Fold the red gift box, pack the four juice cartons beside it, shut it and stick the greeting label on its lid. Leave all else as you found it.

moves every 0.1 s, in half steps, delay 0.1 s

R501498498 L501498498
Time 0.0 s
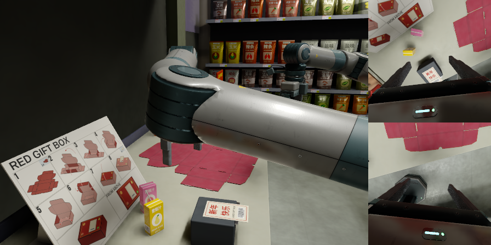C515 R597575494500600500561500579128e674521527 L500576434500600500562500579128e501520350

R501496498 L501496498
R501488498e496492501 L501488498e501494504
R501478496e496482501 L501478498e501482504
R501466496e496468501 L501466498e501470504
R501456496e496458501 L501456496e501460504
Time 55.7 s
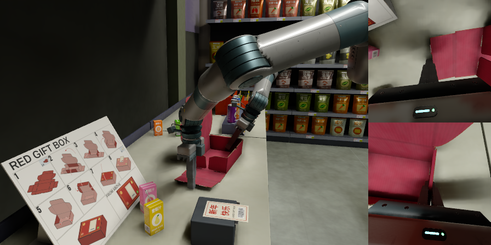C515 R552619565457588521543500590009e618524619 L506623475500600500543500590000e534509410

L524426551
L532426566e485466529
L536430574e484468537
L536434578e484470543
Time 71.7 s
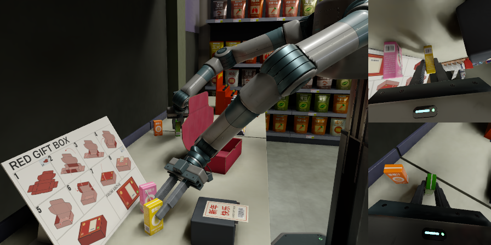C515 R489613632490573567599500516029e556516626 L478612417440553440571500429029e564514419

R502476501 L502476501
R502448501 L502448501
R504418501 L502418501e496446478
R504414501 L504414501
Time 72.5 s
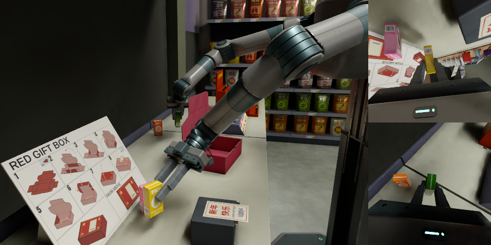C515 R489599633489574567599500516029e555507633 L479598417440553440571500429029e564504414

hold
hold
hold
R504494501 L504496499
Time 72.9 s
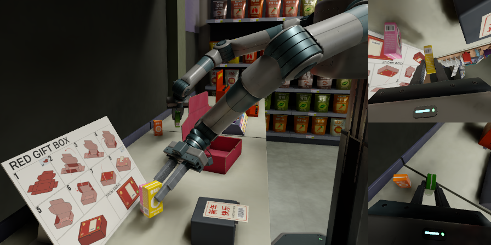C515 R488599632489573567599500516029e555507632 L478598417440553440571500429029e564504414

R504494501 L503496497
hold
hold
hold
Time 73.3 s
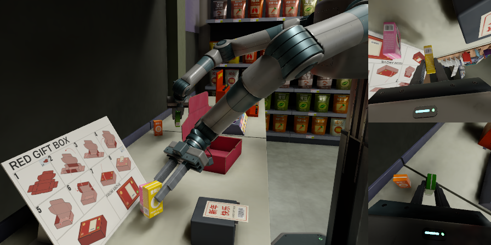C515 R489599632489573567599500516029e555506633 L478598416440553440571500429029e565504414

hold
L541490542532490506500
L580482586563480511500
L610474618588470515500e556476421
L619470629596468513500e565482420
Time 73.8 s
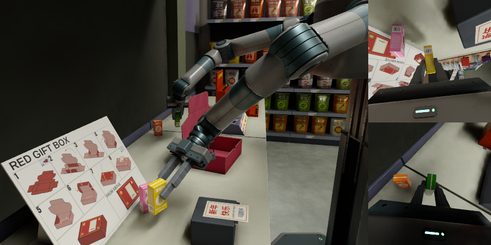C515 R488599633489573567599500516029e555506633 L483598422442560446574511433029e567503409

L617470637597464511500
L613472642594460508500
L607476648589454505500
L601480653582448500500e519534493
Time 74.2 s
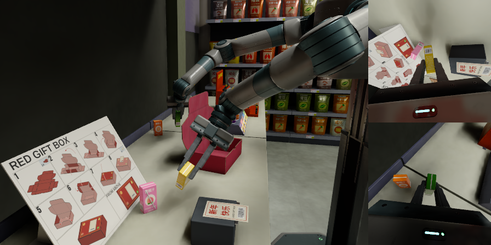C515 R489599633489573567599500516029e555506633 L502593443445579472582546465029e578501397

L593486659573442493500e492538518
L585492663567438487500e469544545
L573496669562434482500
L560498672562432482500
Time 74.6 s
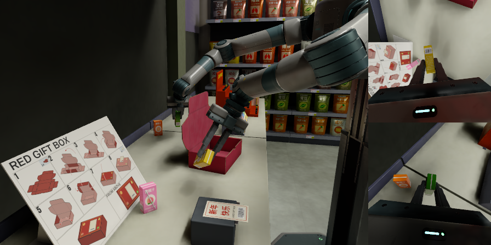C515 R489599632489573567599500516029e555507633 L518591469452587493586549514029e579507398

L544496675563430486500
L529496677566430491500
L514494678568428498500e480594590
L503500671566430502500e492602592
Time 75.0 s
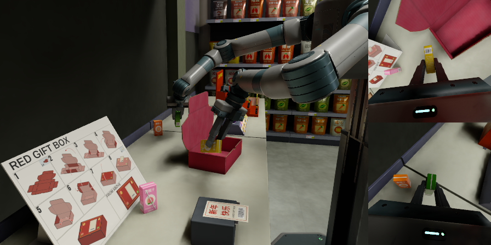C515 R489599633489573567599500516029e555507633 L526591497460591508574528561029e573519410

L499538638553442504500e510604581
R504498501 L497584596539460504500e530604564
L499616550522478503500e540588540
L500624519e541570523
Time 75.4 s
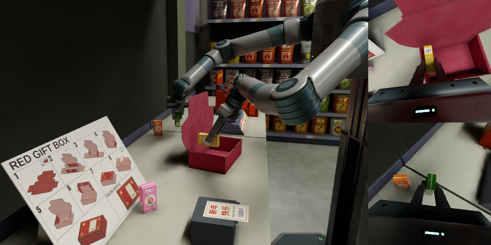C515 R489599633489574567599500516029e555506633 L526596522454586521547504588029e573536424

L501606498e532548512
L499584489499500502500e525532506
L498556487e516518501
L499534489e508510500
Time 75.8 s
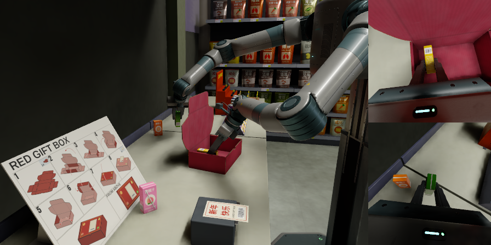C515 R489599633489573567599500516029e555506633 L525615524453585523543500590029e579546427

L499516491
L500510494500500500510
L500510494500500500507
hold
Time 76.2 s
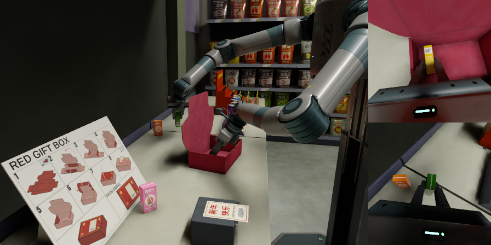C515 R489599633489573567599500516029e555507633 L525619523452585523543500590039e580547427

hold
hold
L504496499
hold
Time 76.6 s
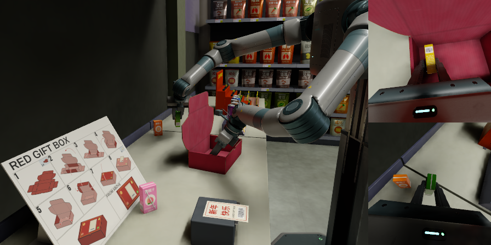C515 R489599633489573567599500516029e555507633 L525619523452585523543500590036e581548427

L503498499
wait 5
L501500498
hold
hold
hold
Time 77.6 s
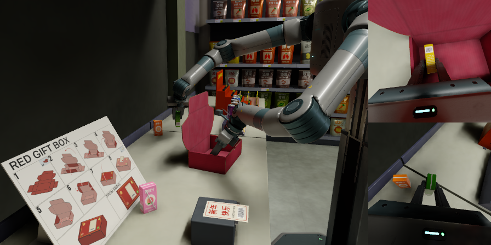C515 R489599633489573567599500516029e555507633 L525620523452585523543500590036e581548427

R523450486494502500500 L503468499
R544404472486504498500 L503438499
R562364461480504498500 L508402496
R572354457478506497500 L512386489496504501500e469446480
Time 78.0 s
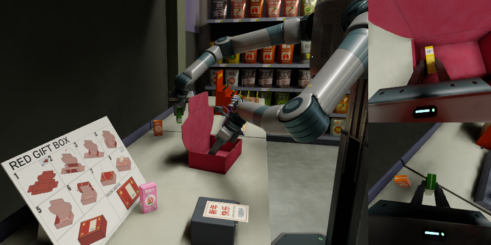C515 R492590630490576564599501515029e556502637 L524614523452585523543500590036e580546426

R574350458478506497500 L493396454475524505500e458418468
R573352456478506497500 L466418414455546511528e451392455
R573354454478508497500e527420548 L444438384437562514500e455382450
R577358449477510499500e524406539 L435448373431568514500e460378452
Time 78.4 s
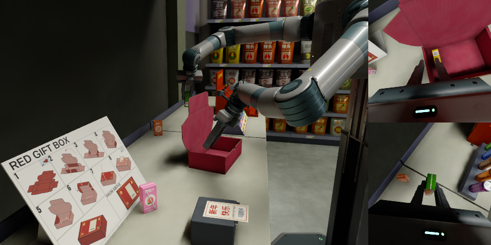C515 R504566623491584553599502512029e561488650 L522598514452586518557515581053e574535421

R587364441478516504500e524396531 L434452375429570512500
R599376432478524510500e523396522 L437458380428572509500
R610398421478534516500e521414515 L438464384427572505500
R620422412479542521500e513420500 L438468391426572502500
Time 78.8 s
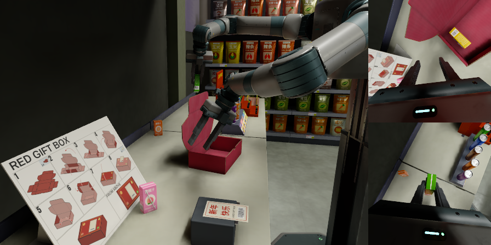C515 R518545613492590543600508502029e565472656 L511591494450586502580545539064e569515413

R627458403481552528500e499442483 L435476392425570500500
R628488399484562533500e482466465 L432482395425570498500
R622518398485568535500e464496447 L432492397426568494500
R613538399486570538500e450514432 L431500399429566493500
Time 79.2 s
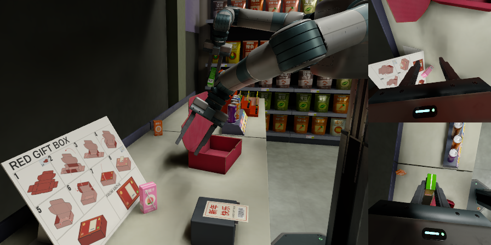C515 R537538598488592536593523472029e566461655 L500587476447584487585550484064e565501411

R595558402482572543500 L428514400430564491500
R580570405479574546500 L427524398430562489500
R558582409474576550500 L422536394429562486500
R535590415468576555500 L417542390426562483500
